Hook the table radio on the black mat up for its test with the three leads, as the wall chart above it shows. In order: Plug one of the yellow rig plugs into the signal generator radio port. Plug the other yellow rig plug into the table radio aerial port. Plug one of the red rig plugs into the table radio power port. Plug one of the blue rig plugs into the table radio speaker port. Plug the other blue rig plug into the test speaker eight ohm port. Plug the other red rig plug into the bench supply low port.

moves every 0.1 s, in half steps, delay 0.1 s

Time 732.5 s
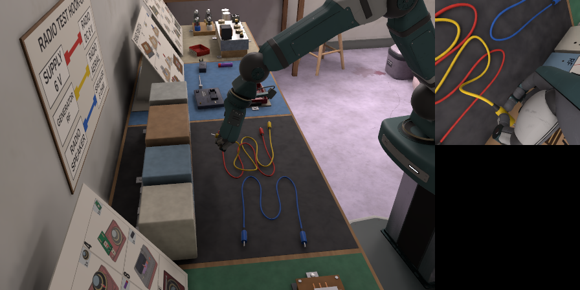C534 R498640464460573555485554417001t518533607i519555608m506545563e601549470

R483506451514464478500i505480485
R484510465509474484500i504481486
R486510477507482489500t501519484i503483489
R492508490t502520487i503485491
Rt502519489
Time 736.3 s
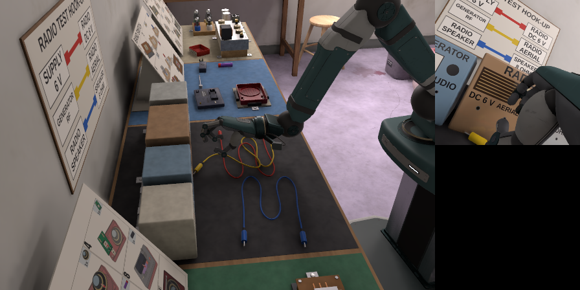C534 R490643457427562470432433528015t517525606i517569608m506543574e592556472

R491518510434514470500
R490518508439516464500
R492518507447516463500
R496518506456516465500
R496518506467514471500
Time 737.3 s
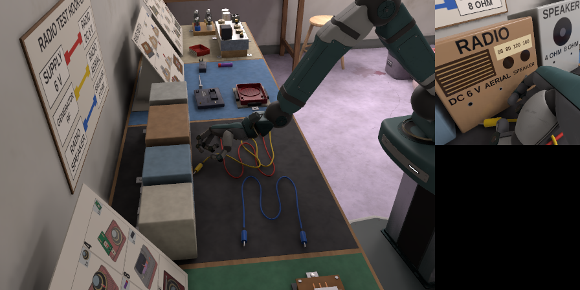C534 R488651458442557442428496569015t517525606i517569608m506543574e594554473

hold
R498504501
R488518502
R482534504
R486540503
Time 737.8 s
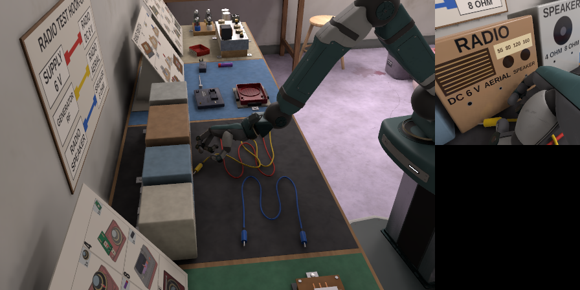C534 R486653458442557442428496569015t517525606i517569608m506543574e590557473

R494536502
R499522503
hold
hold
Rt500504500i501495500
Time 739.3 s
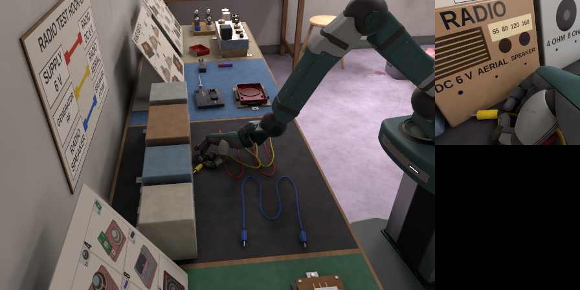C534 R485659459442558443428496569000t518534607i519555608m506543574e587560473

Rt500503500i500495499
R502504499t500503499i500495498
R508502504497502499500t500501499i501498499
R516500509t500505497i501494496m500501498
R527500516500504500500t501508496i502492495m500500497
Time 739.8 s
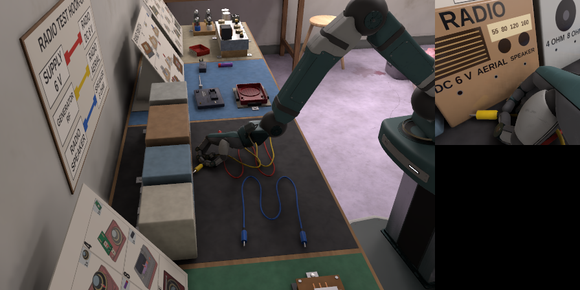C534 R485659460441557443429496570000t518536607i519551609m506543574e588559473

R533500522500504500500t501508496
R534500524500504500500m500500497
R531502521500504500500i502492495m500500497
R522502516t500505497i501494496m500500497
R517500511500502500500t500504498i501495497m500500497
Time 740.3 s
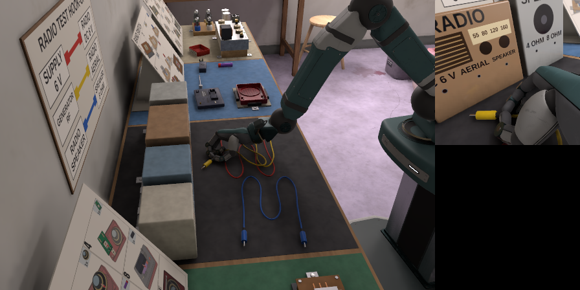C534 R492659465440558445431496572000t518537606i519550608m507543570e591557475

Rt500505497i501495496m500500497
Rt500506497i501494496m500500497
R500502500t500505498i501495497m500500497
Rt500504498i501496497
Rm500501498
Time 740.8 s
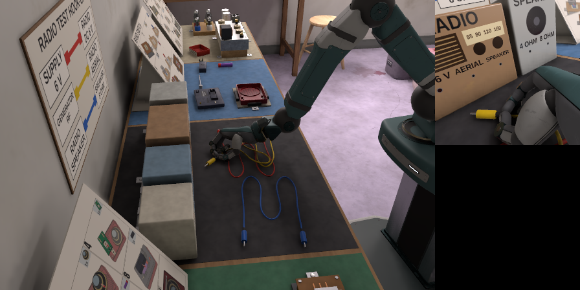C534 R494659466439558445431496572000t518537606i519550608m507543566e592556475

Rm500501499
hold
R500502500498500501500t500502499i500500498m500500502
Rt500497500i499508500m500498504
Rt500493502i498514500m500500506
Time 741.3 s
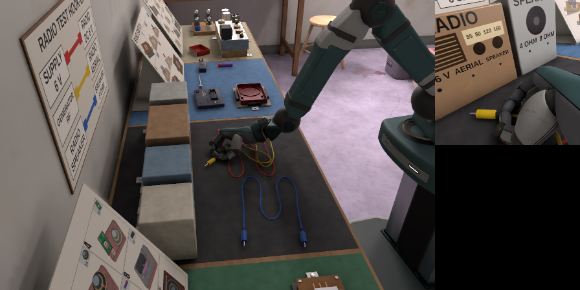C534 R494659466439557445431496573000t518537606i519551607m507544565e591556475

R500502500500500500500t499492501i498513501m500500505
Rt500492500m500500505
Rt500493500m499500505
Rt500493501m499501505
R499504498502500499500t499494501m499501506
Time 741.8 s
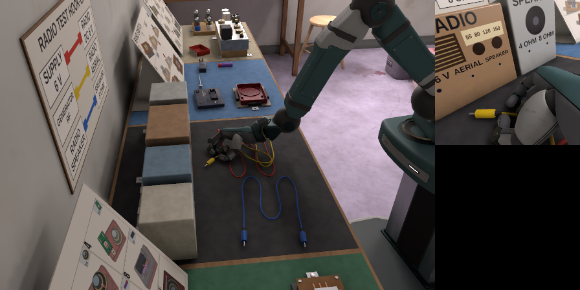C534 R494659466439557445431497573008t518531606i518564608m507543571e592556475

R495504493505496496500m500501506
R492502488510494492500m500502506
R490502482511492490500
R489502481511490490500t499497501
R490502482511490490500t499498501
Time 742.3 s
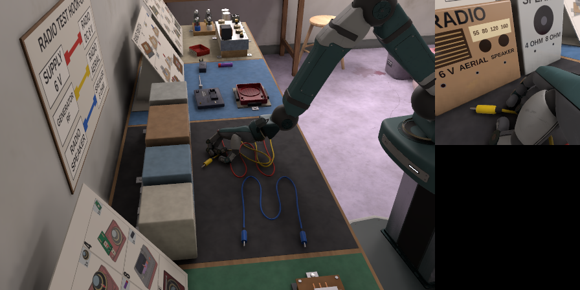C534 R494659465444563446428496570012t518527606i517565608m506544576e593555475

R490502482511490490500t499500501m500501501
R490504484t499501500
R492506490503496497500
R494506496t500501500
R495504498m499500500
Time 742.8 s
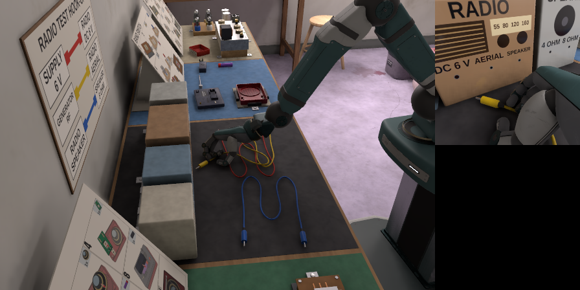C534 R492659461452571448424497565012t517528606i517565608m506545577e593555474

Rm499500499
Rt500501501
R497504499m500499499
hold
Rm501499499
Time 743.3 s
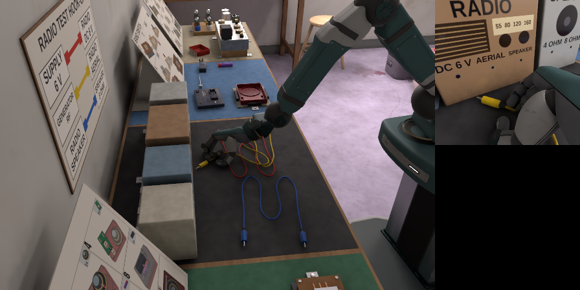C534 R492659461453571448424497564011t518529606i517565608m506545576e593555473

Rm501499499
Rm500499498
Rt499500501
Rm500499499
hold
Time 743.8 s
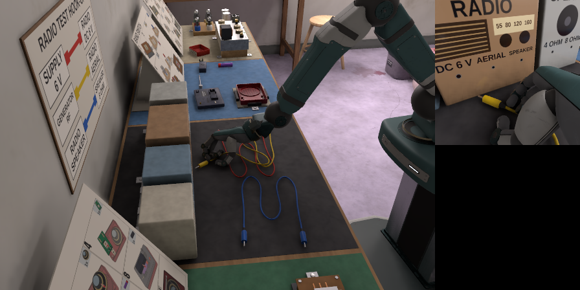C534 R492659461453571448423497564010t518529606i517565608m506543574e593555473

hold
hold
R496484499
R493468498497502503500
R480476490492504507500m500501500
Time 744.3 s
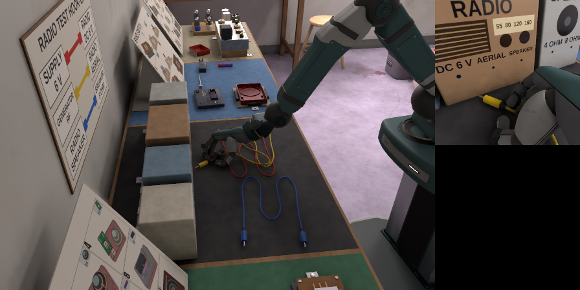C534 R491657460453571448424497564009t517529607i517565608m506543574e594554473

R467502484489504510500
R470524487491502510500t501500500m500501501
R487528494
R499516498
R500508500500500500500
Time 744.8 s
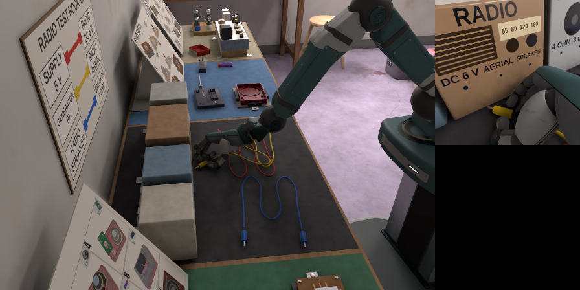C534 R486659458447564444425496566010t518529607i517565608m506544574e589558472

hold
R500504500t499500500
hold
Rt499500499
Rt499504500i500496500
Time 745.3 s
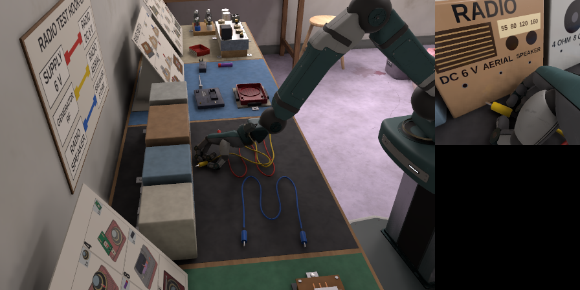C534 R486659458447564444425496566010t518529607i517565608m506544574e589558472

Rt500505500i501495500
R497504499498500501500i501495500
Ri501494500
R499504498500500500500t499502500i500495500
R499504498t499501500i500499500
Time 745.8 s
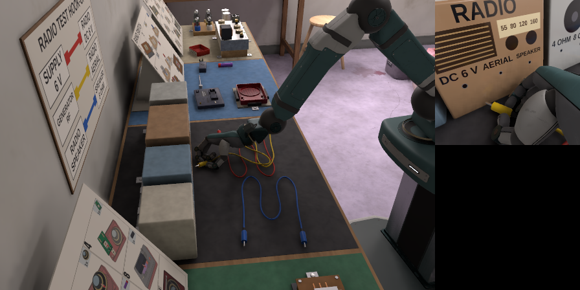C534 R486659458447564444425496567003t518533607i518559608m506544573e589559472

Rt500505497i501493496m500500499
Rt501515491i503484490m500500497
Rt502522485i505478484
Rm500500497
R499502498i504479485m500500497
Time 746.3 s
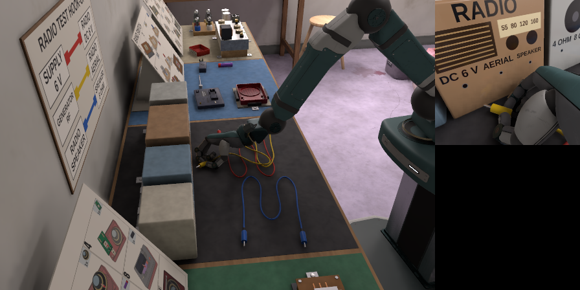C534 R486659458447564444425496566000t518535606i519556608m506544571e589559472

R502488499m500500497
R504470501499500498500t503522486m500500497
R508456504492506490500t502519488i504480486m500500497
R510450505482512479500t502515491i504484489m500500497
R513456506475518471500t501511493i502487492m500500497
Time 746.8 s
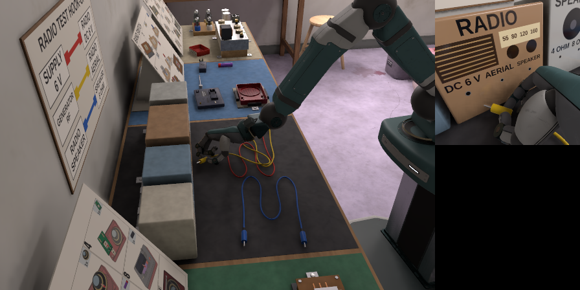C534 R487653458449564443427503568000t518536606i519556609m506544567e595553473

R513464508473522465500t502512493i503487492m500500497
R514474510474526462500t502515492i503485490m500500497
R513478508474528462500t502517490i502482488m500501498
R513484508476530462500t502519488i504481486
R511486507477530464500t503521487i505479485
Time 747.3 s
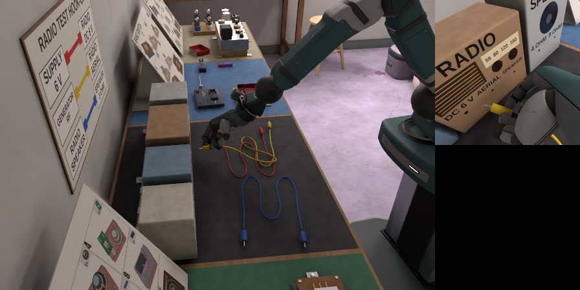C534 R490646459455565438447536577000t518535606i519556608m507545563e601549473

R511492507479532465500t503522486i505479484
R509496507480536467500
R506502506482536472500t503522485
R502506506486532477500
R494512502490524482500
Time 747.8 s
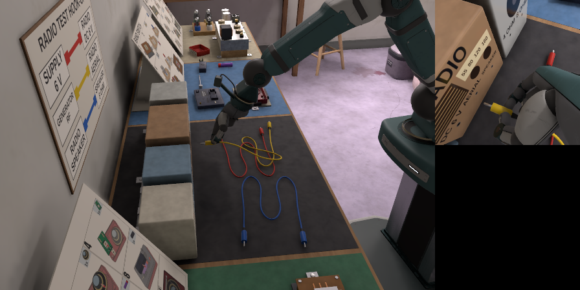C534 R493644461456566439486562577000t518535606i519555608m507545562e600549473

R488516502494516487500t502519488i504481486
R489512500496508495500t502516491i504484490m500500499
Rt501511494i502488493
R500500500t501510494i502489493
hold
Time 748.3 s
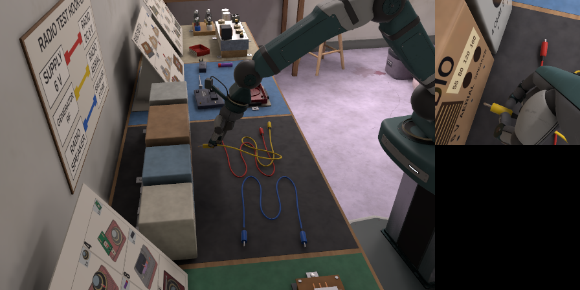C534 R491647461454567442502567575000t518535606i521556609m507545562e596552473

R501500502500500500500
hold
R500500500t504512494i495492495m500500501
hold
R500500500499502496500
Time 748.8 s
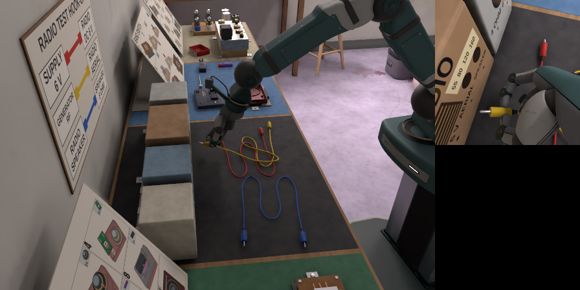C534 R491647462454567442502567575000t515535606i525553607m507545562e596552473

R500500500499504490500t505512493i497490494
R497502499498508482500
R495504498499512473500
R495504498499514466500
R497504499500514464500t504513493
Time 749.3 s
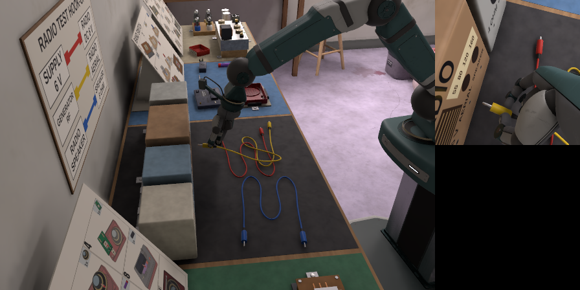C534 R491647461460572444517566573000t517535606i521555608m507545562e590557472

R495504498501514466500t504515492i501487492
R493504498501514468500t504517490i502485490
R490504497502512474500t504519488i503483488
R487504498502508482500t503521487i504482487
R487502498501504491500
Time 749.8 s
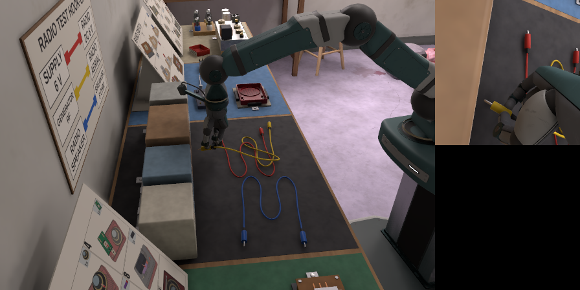C534 R490649461475582448543557570000t519535606i519555608m507545562e579569471

Rt502517490i503485490m500500499
Rt502512493i502489493
Rt502511494i502490494
R498500501
Rt502511494i499489493m500500501
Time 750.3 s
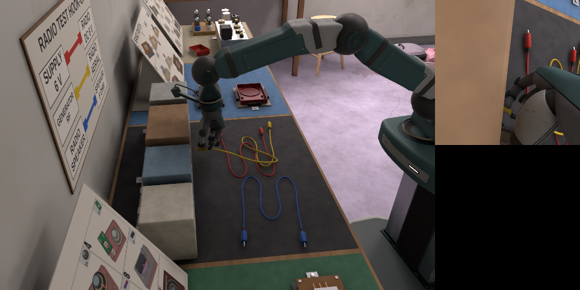C534 R489649461477582448545556569000t519535606i522555609m507545562e578571471

hold
hold
Ri502490494
R502500499
R514498497500498500500
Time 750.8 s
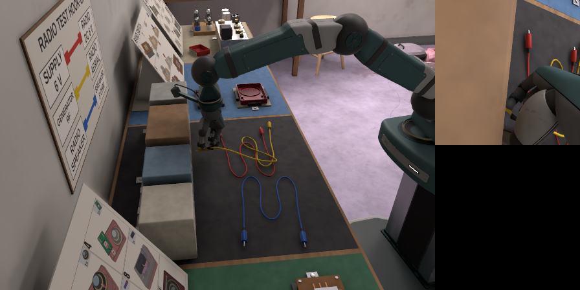C534 R488649461476582448545556569000t519535606i519555609m507545562e578571471

R528494495499494503500
R532494489498482511500
R528496484497470522500i502489493
R520500478499462528500t501514492i503487491
R515500476500458530500t501516490i502484489
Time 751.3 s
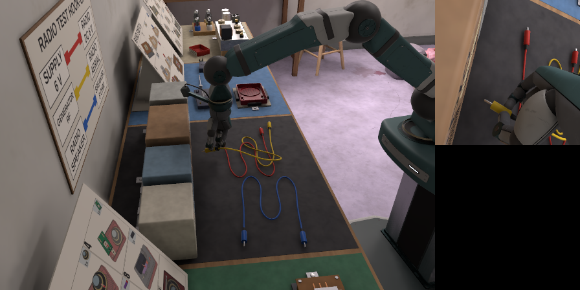C534 R494648459476580445532560573000t520535606i520556609m507545562e585562471

R510502475502458531500t502518489i501482487
R509504476503458533500t503520487i503481486
R506504475505460534500t504522485i505479484
R502504476506462536500i505480485
R502504476509464537500
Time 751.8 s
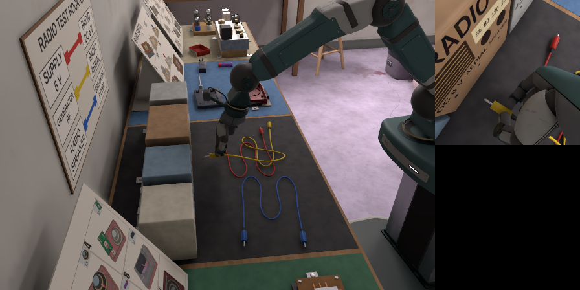C534 R497649452477575438485561578000t519536606i519555608m507545562e595553470

R502506476511464537500t503522485
R502508474512464536500
R501508472513466538500
R501508472514468540500
R499510473516468539500
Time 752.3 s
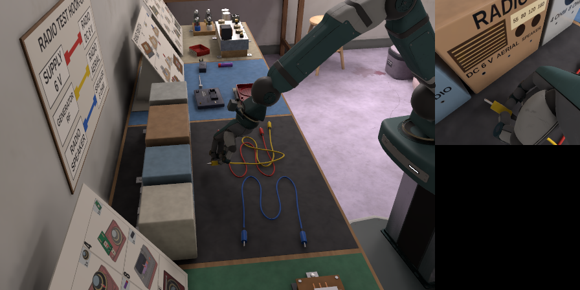C534 R497650445473573437443541571000t519536606i519555608m507545562e600550469

R498512471518470538500
R498514471519470538500
R498516469520472533500
R498520469519476529500
R497524473511484519500t503521486
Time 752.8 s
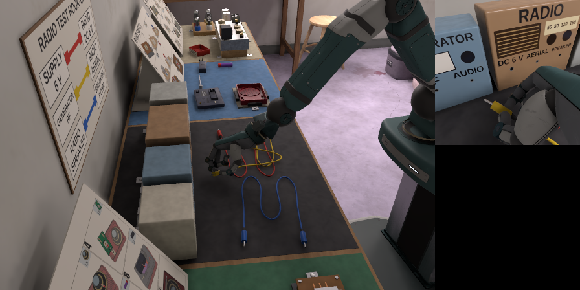C534 R496653438466573441417506555000t519536606i519555608m507545562e598551466

R498528482t502519487i504482487
R498520488501498502500t502515490i503485490m500500499
Rt501511493i502489493
R499502498t501510494i502490494
hold
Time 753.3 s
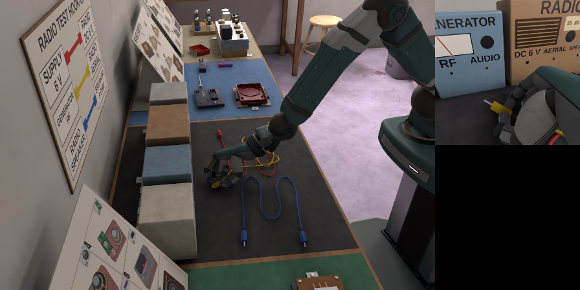C534 R496658434464573442413496549000t519535606i522555609m507545562e594555464

Rt501512494i498488493m500500501
Rt502511494i500489493
hold
hold
Rt502512494
